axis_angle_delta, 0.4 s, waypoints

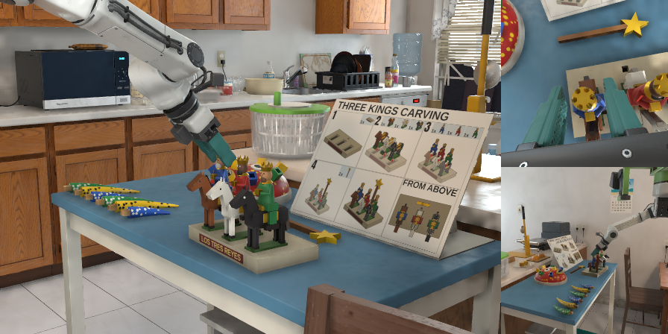R 783 327 176, 28 58 -77, 90 -44 -1, 42. Base. Camera 1445 -720 403, -48 85 -20, 87 49 0

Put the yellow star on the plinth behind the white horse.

position: -0.9 -1.8 6.3
base: 0.0 0.0 0.0
